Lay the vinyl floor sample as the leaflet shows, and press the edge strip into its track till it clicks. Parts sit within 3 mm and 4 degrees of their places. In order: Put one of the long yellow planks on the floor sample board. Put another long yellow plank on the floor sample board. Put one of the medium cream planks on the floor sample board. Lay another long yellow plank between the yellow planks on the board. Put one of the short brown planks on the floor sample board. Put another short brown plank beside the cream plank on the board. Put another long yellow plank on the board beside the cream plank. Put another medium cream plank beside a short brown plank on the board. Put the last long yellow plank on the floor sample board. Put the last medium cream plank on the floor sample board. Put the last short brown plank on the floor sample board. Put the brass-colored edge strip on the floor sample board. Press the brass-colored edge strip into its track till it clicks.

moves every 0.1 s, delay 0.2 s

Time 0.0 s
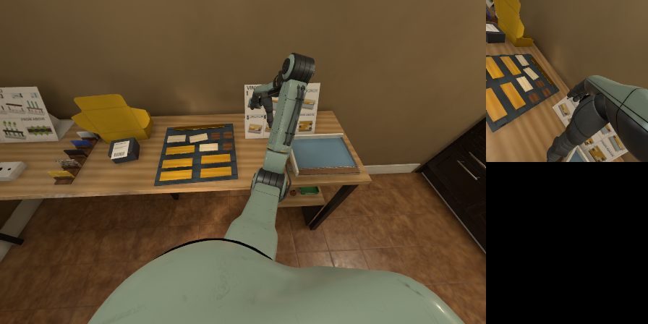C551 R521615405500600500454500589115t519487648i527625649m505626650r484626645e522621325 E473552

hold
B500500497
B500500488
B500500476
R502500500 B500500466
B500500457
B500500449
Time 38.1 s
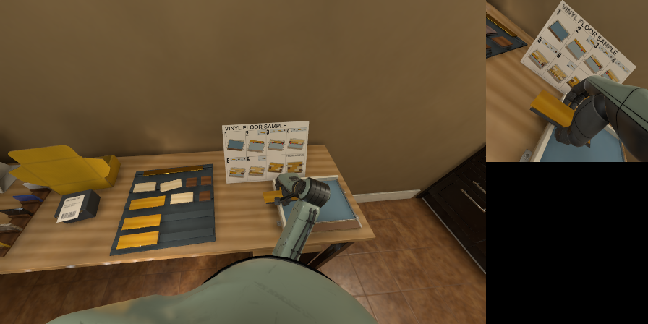C548 R547667356499600502488497599052t520521648i531592650m508593650r487552568e519663265 E523549

R552497516t499510499m501496499
R552497515
R552498515501501499500
R552499515
R552501515501501499500
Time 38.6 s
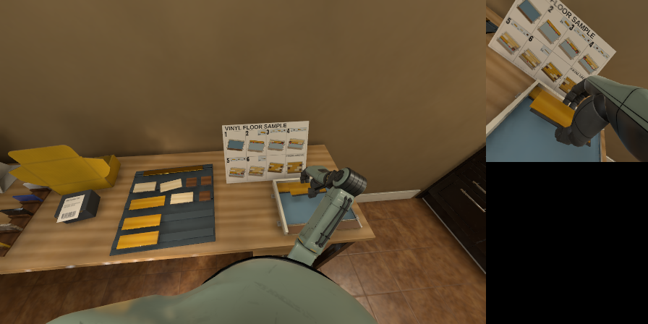C548 R576666365499600503490497599052t519521648i531592650m509593650r487552568e535656277 E523549

R551506516502501499500t502510499
R544515514
R527530508
R511538503
R502536501
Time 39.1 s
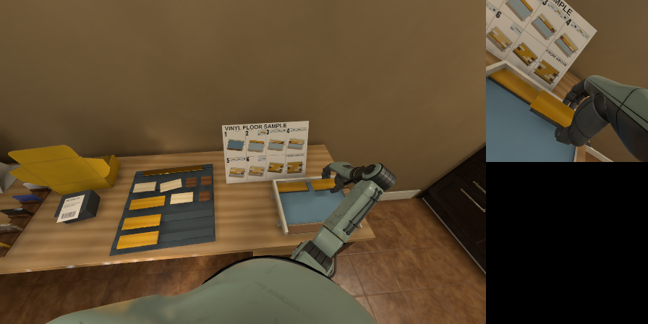C548 R602671373499600504491495599052t519521649i531592650m509593650r487552568e551646286 E523549

R498526501
R498516500
R499508500
R499503500
R499501500
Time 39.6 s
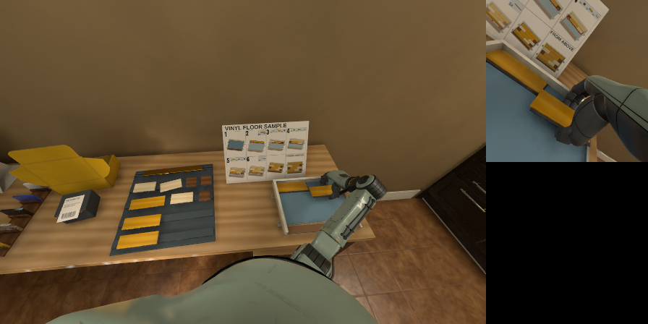C548 R604685373500600505491495599052t520521649i531592650m509593650r487552568e550647284 E523549

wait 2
Rt501506500i499497500m500497500
Rt500501500i500499500m500499500
Rt500499500i500501500m500501500
hold
Rt500499500i500501500m500501500
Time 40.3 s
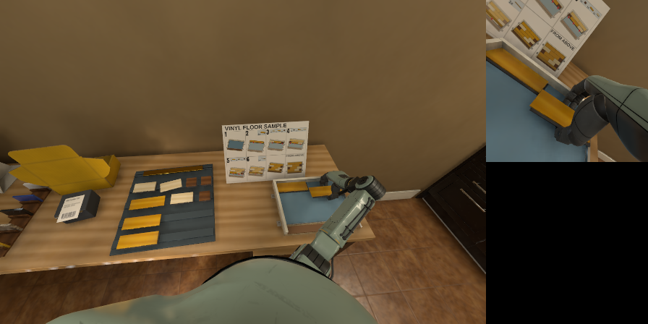C548 R604686373500600505491495599053t520520649i530593650m509593650r487552568e550648284 E523549

Ri500501500m500501500
Rt500496500i500503500m500504500r500499502
Rm500503500r500498506
Rm499501500r500499506
Rm499500500r500499507
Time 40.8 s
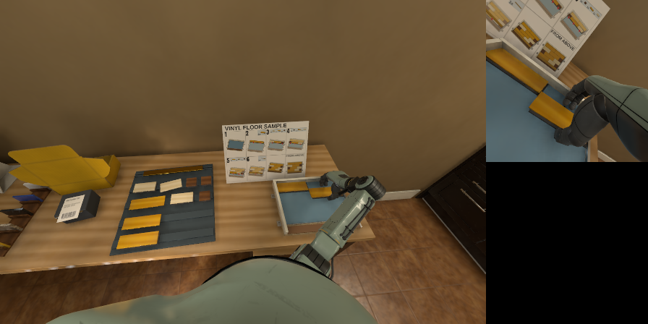C548 R604686373500600505491495599057t519518649i531595650m509595650r487552568e550648284 E523549

R500499499503500501500r500499506
R500496497510500501500r500498505
R500494496517500501500
R500494496519500502500
R500495498518500502500
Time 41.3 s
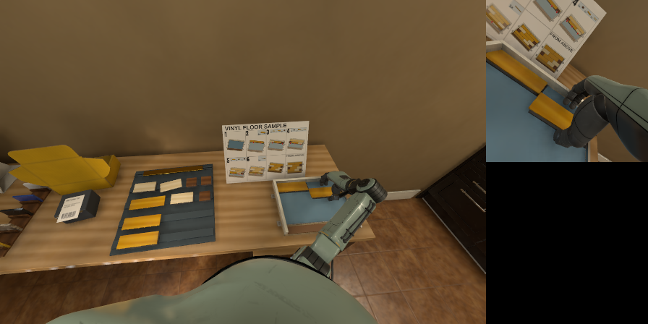C548 R604685373499599512491488599062t519516649i531596650m508597650r487549578e549649281 E523549

R501497501515500501500
R500498506510500501500
R499499514505500501500
R498500520
R498500522
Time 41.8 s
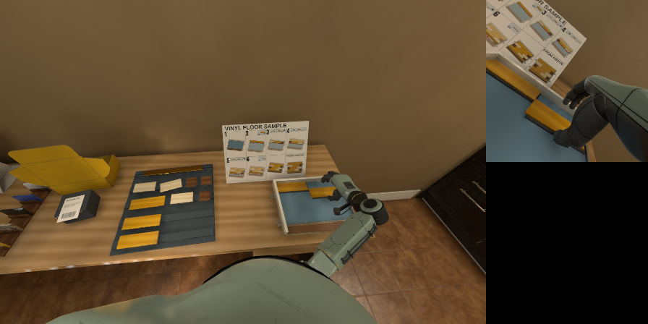C548 R604682375497592540492460591062t519515649i531596650m508597650r487548579e546654273 E523549

R498500520
R499499515
R499500509
R499500504
hold
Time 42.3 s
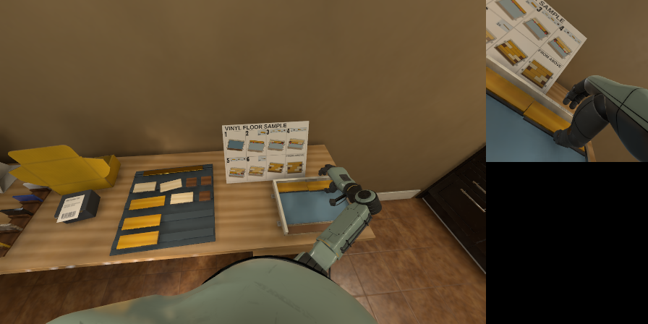C548 R603682385496591540492459591062t519515649i531596650m508597650r487548579e548651279 E523549

R500500501t500501500
hold
Rt500502500
Rt500501500i500502500m500501500
R500494499t500497500i500505500m500505500
R501487496t500492500i500508500m500508500
R501476495t500493500
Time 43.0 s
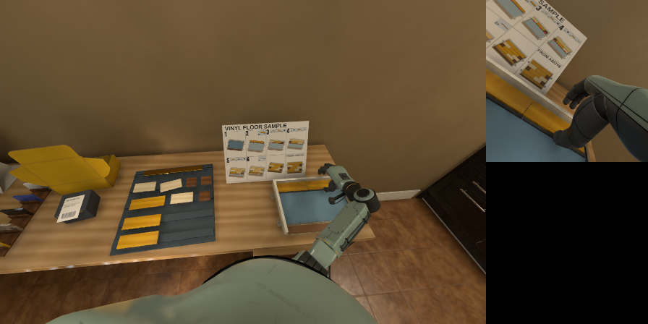C548 R603682386496591541492459591064t519514649i531597650m508597650r487548579e548650280 E523549

R498467496
R484467496499500500500
R465473496498499500500
R452483495498499500500
R448490495498499500500
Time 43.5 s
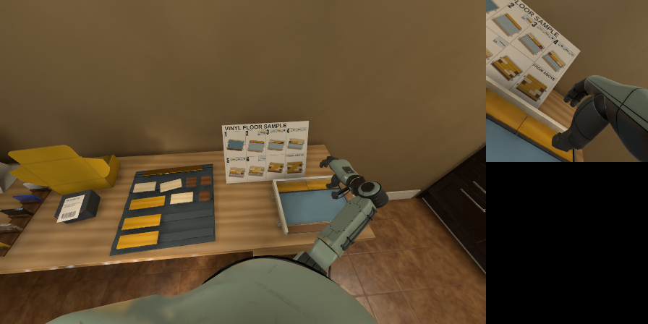C548 R598667383496592540492460591078t519507649i531605650m508605650r487548579e547651279 E523549

R446495495497499500500
R446497495
R446498495498499501500
R447498494497499501500
R447498494497499500500
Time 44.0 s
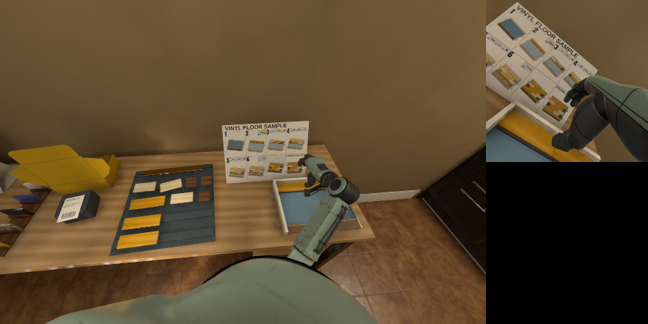C548 R570663380497593536491463593078t519507649i531605650m508605650r487548579e532658273 E523549

R447499495498499500500
R447499495498499500500
R447499495498499501500
R447500495498499501500
R447500495497499500500
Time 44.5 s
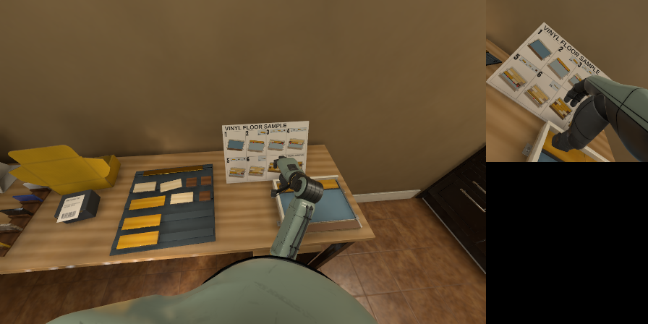C548 R540662377497595532490468594078t519507649i531605650m508605650r487548579e519662266 E523549

R447500495
R447501494498499500500
R447501494498499500500
R447502495497499501500
R447502495498499501500
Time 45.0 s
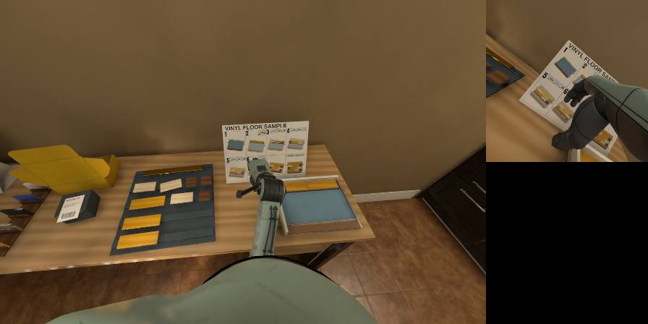C548 R511662373498596528489472595078t519507649i531605650m508605650r487548579e510664259 E523549

R447503495498499500500
R447503494498499500500
R447503495498499501500
R447504495497499501500
R447505495497499500500
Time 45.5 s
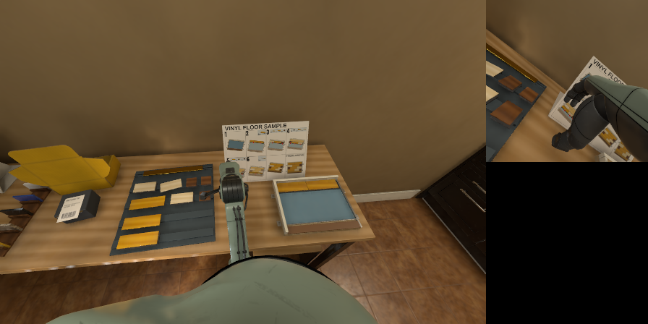C548 R482664370498597524488476596078t519507649i531605650m508605650r487548579e505664258 E523549

R447505495498499500500
R447505494498499500500
R448506494497499501500
R448508495497499501500
R451513496496499500500
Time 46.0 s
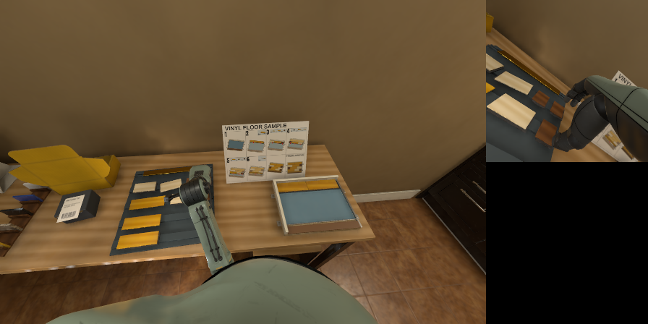C548 R452667367498598519487481597078t519507649i531605650m508605650r487548579e498663263 E523549

R456519496495499500500
R469523497494499500500
R484525499494499500500
R494520501495500500500
R499513501496500500500
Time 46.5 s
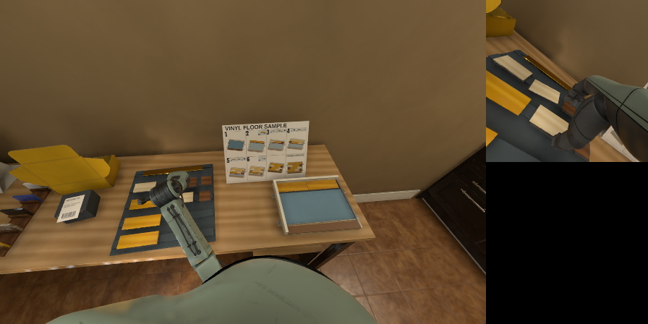C548 R430676364499599510486490599078t519507649i531605650m508605650r487548579e489661269 E523549

R500505500
hold
hold
R501500500
hold
hold
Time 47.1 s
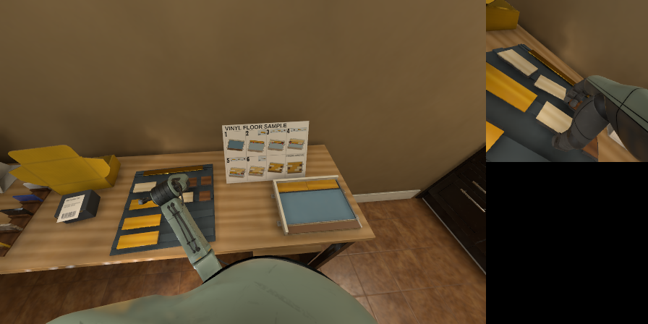C548 R429681364499600505486495599078t519507649i531605650m508605650r487548579e488660270 E523549

R500508500t500503500i500499500m500497500
R500516499t500507500i500495500m500494500
R501517499t500510500i500492500m500491500
R500513500t500511500i500490500m500489500
R500508500t500510500i500489500m500489500
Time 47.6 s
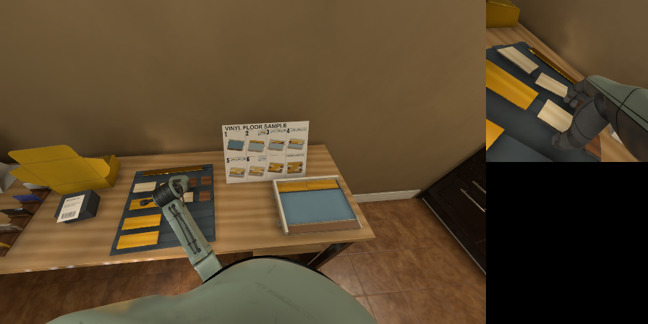C548 R429685364499600505486495599073t519510649i531603650m508602650r487548579e489660269 E523549

R500504500t500502500i500495500m500495500
R500502500t500497500i500495500m500501500
Rt500502499i500499499m500499499
Rt501507499i500498499m500497499r500501498
Rt501512499i500497499m500494499r500500496
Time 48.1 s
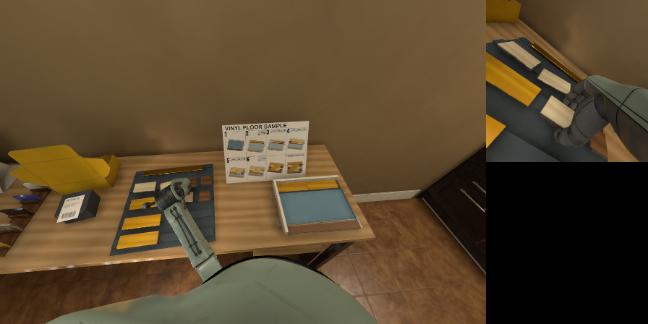C548 R429689364499600505486494599055t519518649i531592650m508592650r487548579e489661268 E523549

Rt501510499m500495499
Rt501511499i499495500m500494499r500500497
Rr500500497
Rr500500497
Rr500501497
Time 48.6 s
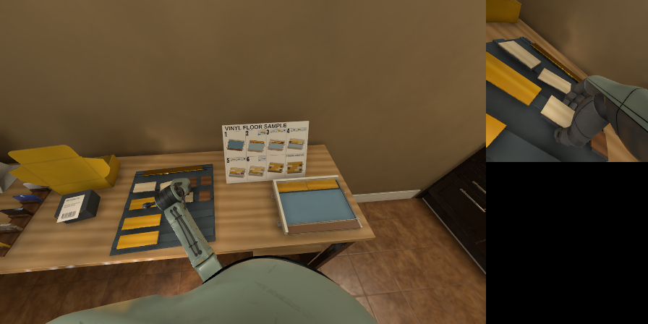C548 R429689364499600505486495599052t520520649i531591650m508591650r487549575e489661268 E523549

R500497500r500501497
R500491500
R500482500r500501497
R502474500
R515469500
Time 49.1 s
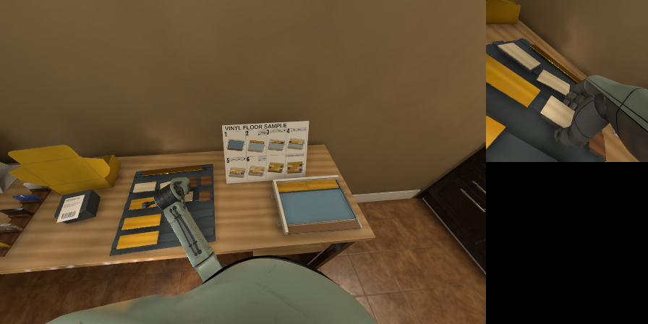C548 R430686364499600505486495599052t520520649i530591650m508591650r487550570e489661268 E523549

R529469500r500502498
R541477499
R548485499499501500500
R550490499
R551491500
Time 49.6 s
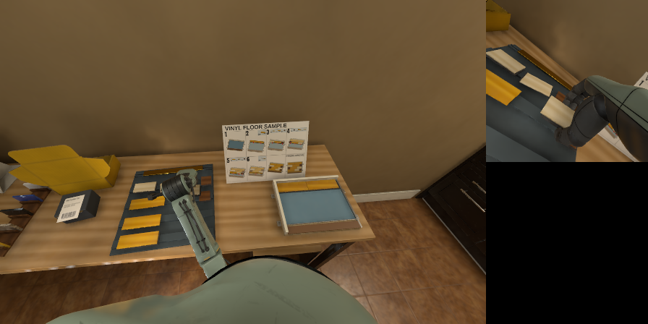C548 R443672364499600506486494599052t520520649i530591650m508591650r487552567e491661269 E523549

R551492500
R551493499500501499500
R551494499
R551494499499501499500
R550494500
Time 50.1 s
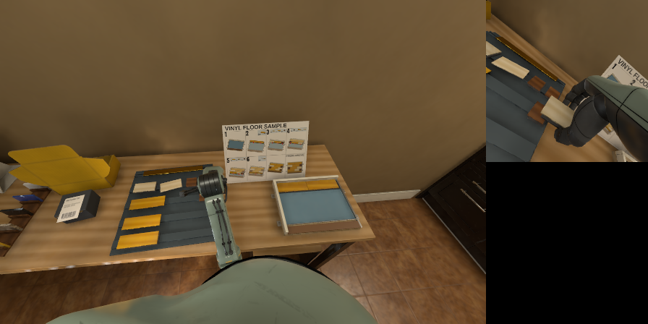C548 R471667364499600506487494599052t520520649i530591650m508591650r487552567e500663266 E523549

R550495500500501499500
R551496499
R551497499
R551497500500501500500
R551498500t499510499i500495499
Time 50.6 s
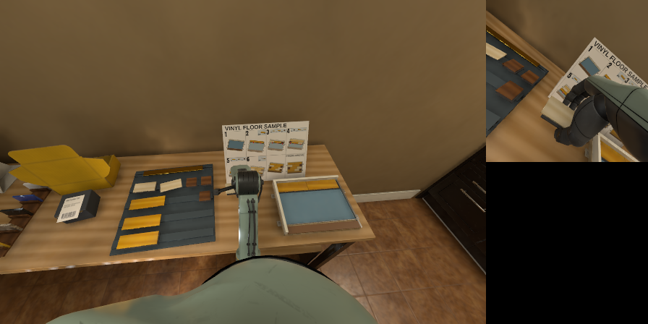C548 R499665363499600505488495599052t520520649i530591650m508591650r487552567e507663264 E523549

R551499500
R551499499500501499500
R551500499
R551500500500501499500
R551502500
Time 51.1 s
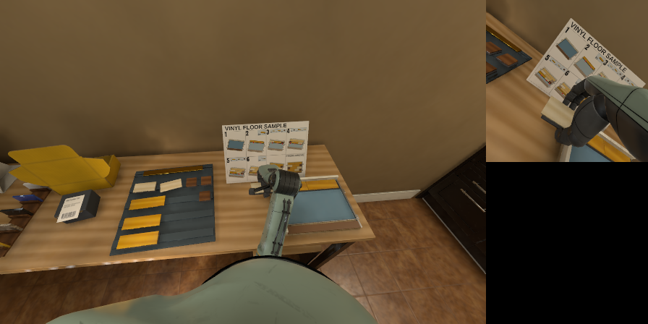C548 R530664363499600506489494599052t518519649i531590650m508591650r487552567e516662268 E523549

R550504499499501499500
R549509499t502511499i500496500
R545516499500501499500
R529528499
R511538500
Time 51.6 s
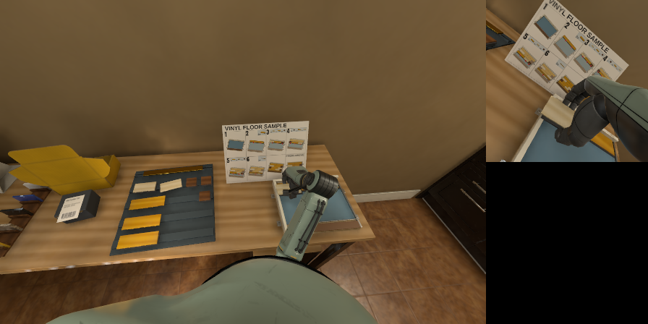C548 R555667363499600505490495599052t519519649i531591650m508591650r487552567e524660271 E523549

R499537500
R496530499
R496519499
R498510500
hold
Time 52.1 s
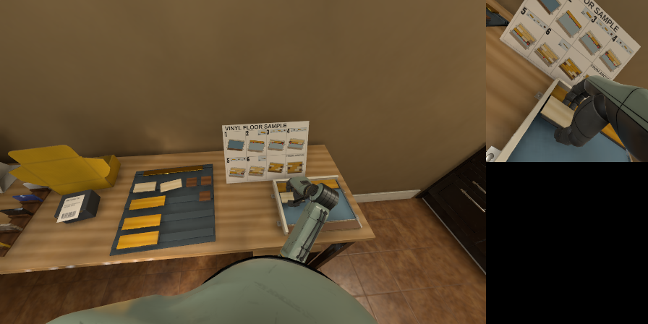C548 R560685363499600505491495599052t520520649i531591650m508591650r487552567e523662266 E523549

R499501500
hold
hold
Rt500508499i500497499m500496499
Rt500503500i500499500m500499500
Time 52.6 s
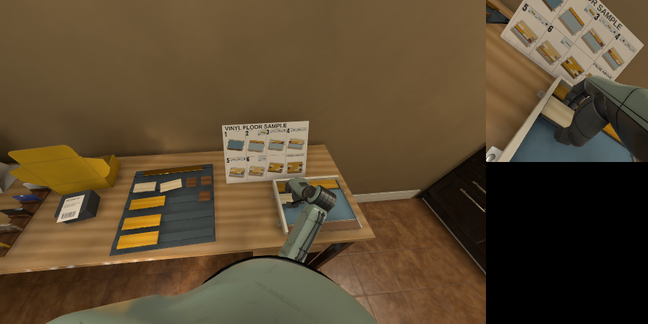C548 R559686363500600505491495599052t520520649i531591650m508591650r487552567e522662265 E523549

Rt500499500i500501500m500501500
hold
Rt500499500i500501500m500501500
Rt500499500i500501500m500501500
Rt500497500i500503500m500503500
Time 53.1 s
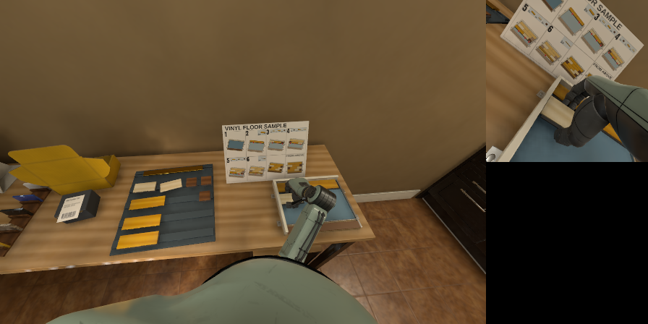C548 R559686363500600505491495599055t519518649i531592650m508592650r487552567e522662265 E523549

Rt500497500i500505500m500504500r500499502
Rt500498500i500504500r500498506
Rr500499507
R501500500501500501500r500499506
R505497499508500501500i499500500r500498505
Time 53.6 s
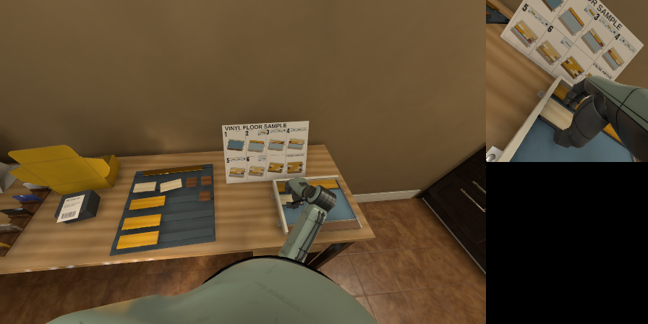C548 R559686363500600505491495599062t519515649i531597650m508596650r487551571e522662265 E523549

R508494500514500501500r500498504
R506495503511500501500r500499503
R502499508t500501500r500500502
R498501513501500500500r500500502
R495500514
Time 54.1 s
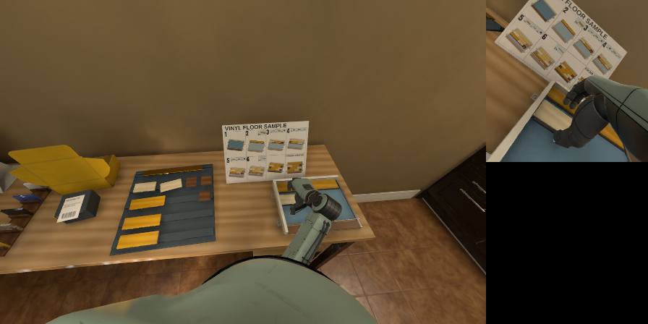C548 R562684365498598519491481598062t519515649i530597650m508597650r487549578e521663261 E523549

R494500510
R494499507
R496499504
R499500502
hold
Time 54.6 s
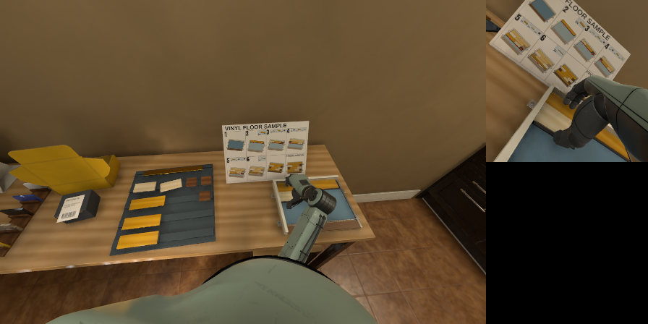C548 R559684370498598520491480598063t519514649i530597650m508597650r487549579e521663264 E523549

Rt501502500
R500499501t501500500i500502500m500503500
R500493499t501496500i500506500m500506500
R501485496t501493500i500508500m500508500
R501474495
R496467495
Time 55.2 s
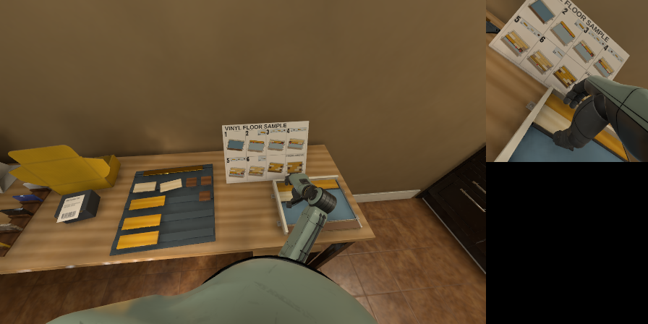C548 R559682370498598520491480598069t520512649i530601650m508601650r487549580e521662264 E523549

R480469494t500499500
R464476492
R453484491
R450490490
R450495490499499500500
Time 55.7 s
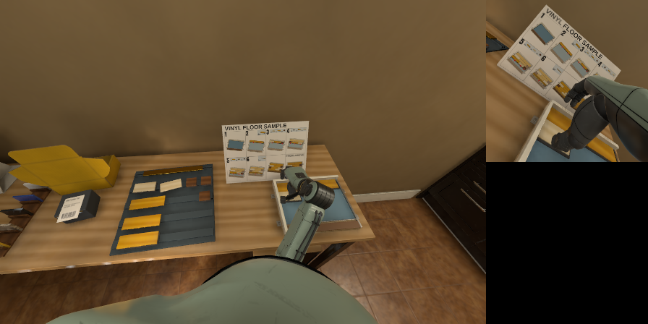C548 R549667366498598520491480598078t520507649i530605650m508605650r487549580e520663264 E523549

R450497490
R450497490
R449497490
R449498490499499501500
R449498490
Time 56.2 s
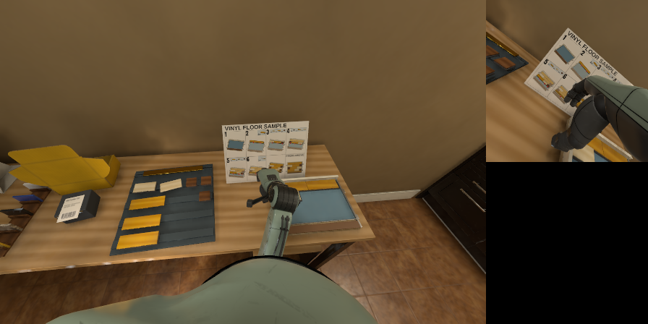C548 R521664360499598519490481598078t520507649i530605650m508605650r487549580e511665255 E523549

R450498490
R450499490500499501500
R449499490
R449500490
R449501490499499500500
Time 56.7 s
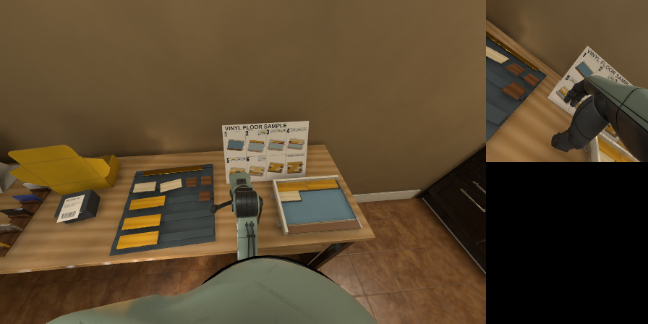C548 R493663355499598518490481598078t520507649i530605650m508605650r487549580e507665248 E523549

R450501490
R450501490499498501500
R449502490
R449502490
R449502490
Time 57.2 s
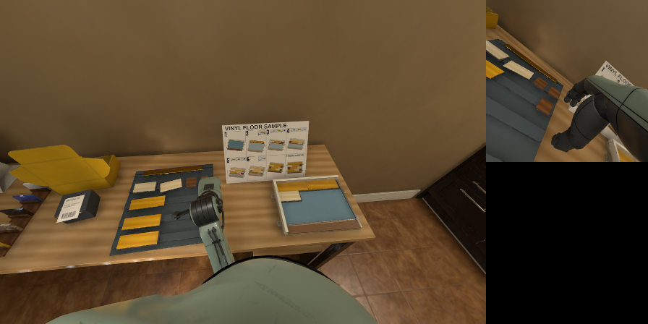C548 R465664349499598518488482598078t520507649i530605650m508605650r487549580e506665249 E523549

R450502491
R450503490
R450504490499499501500
R449504490
R450504490499499500500
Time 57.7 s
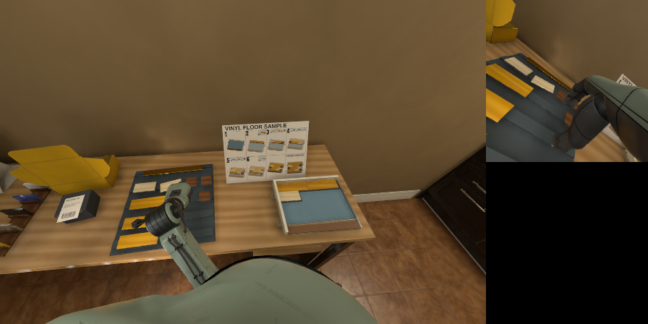C548 R437665343498598517488483598078t520507649i530605650m508605650r487549580e498664255 E523549

R450505490
R450507490499499501500
R451509490499499501500
R453513491498499500500
R458518493496499500500
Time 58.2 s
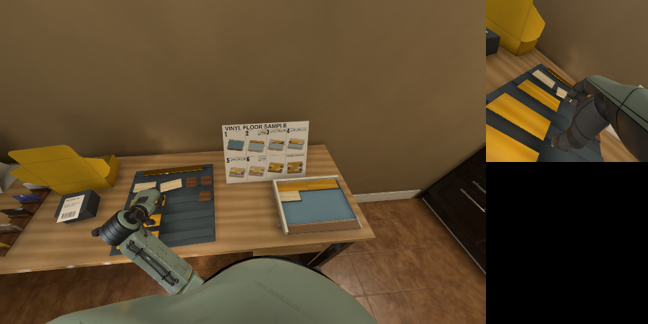C548 R409669337498599516487484598078t520507649i530605650m508605650r487549580e483661260 E523549

R472523496495499500500
R486525498494499500500
R495519500495500501500
R499510501496500501500
R500504500
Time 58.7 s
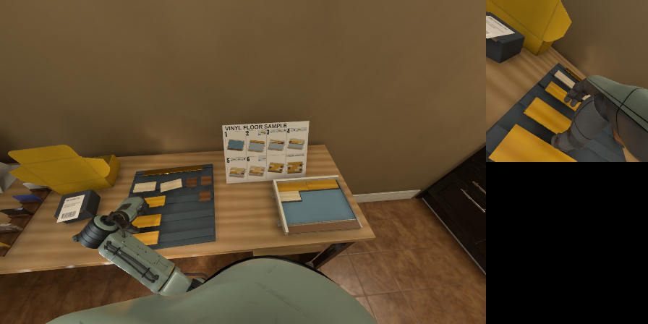C548 R393680334500600508486492599078t520507649i530605650m508605650r487549580e473657263 E523549

R501502500
hold
hold
R500506499t500502500i500499500m500498500
R500513499t500505500i500496500m500495500
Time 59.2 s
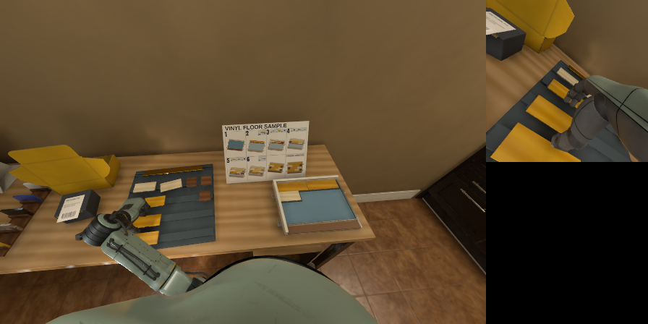C548 R393682334499600505486495599078t520507649i530605650m508605650r487549580e473657264 E523549

R500515499t500508500i500492500m500491500
R500512500t500510500i500490500m500490500
R501509500t500511500i500489500m500489500
R501505500t499508500i500495500m500495500
Rt499502500i500495500m500502500
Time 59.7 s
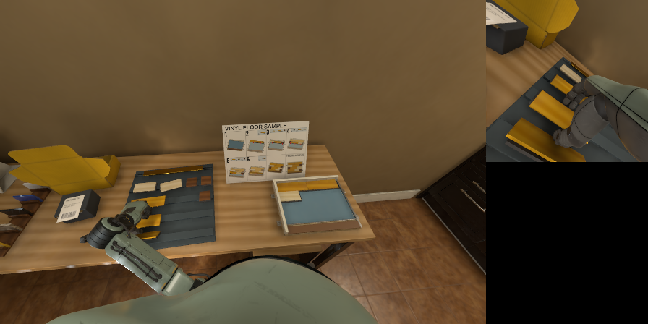C548 R393688334499600505486495599059t520517649i530596650m508595650r487549580e474658263 E523549

Ri500498500m500499500
Rt500504499i500496499m500496499r500500498
Rt501508499i500495499m500493499r500500496
Ri500495499m500495499
Rt501510499i500494500m499494499r500500496
Rr500500497
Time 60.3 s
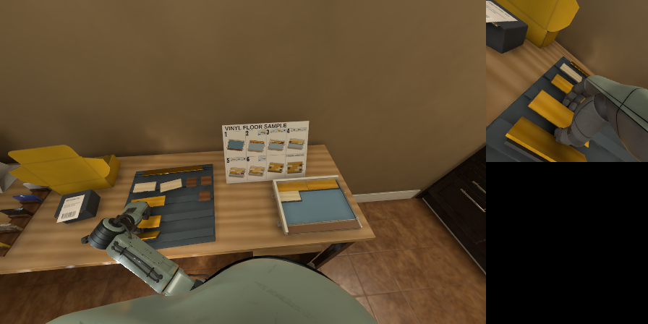C548 R393689334499600505486495599052t520520649i531592650m509591650r487549577e475658262 E523549

Rr500500497
Rt500507499i499495499m500496499
Rt500503500i500499500m500499500r500500501
Rt500499500i500501500m500501500
hold
Rt500499500i500501500m500501500
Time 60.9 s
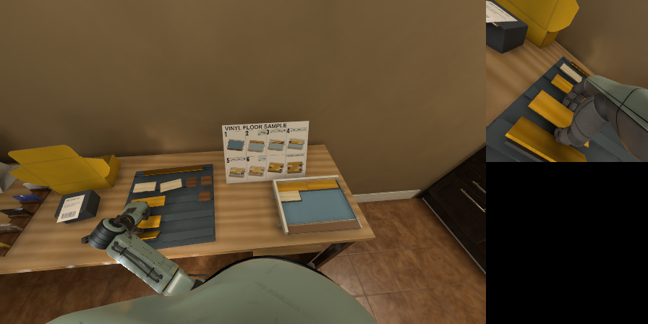C548 R393689334499600505486495599052t520520649i531592650m508591650r487549573e475658262 E523549

Rt500498500i500501500m500501500
Rt500496500i500503500m500503500
hold
Rt500495500
Rt500495500
Rt500495500
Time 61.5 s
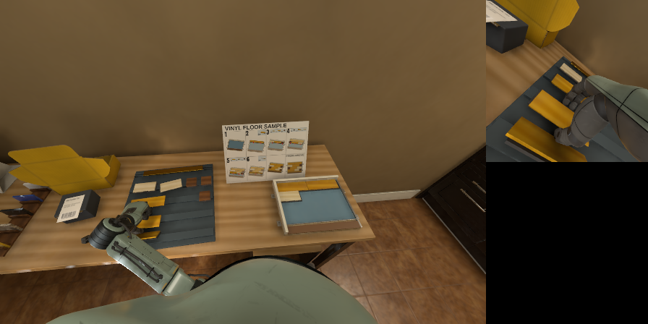C548 R393689334499600505486495599057t520519649i531595650m508595650r487549574e475658262 E523549

R500501499t500495500
R500502499t500495500
hold
hold
Rt500495501
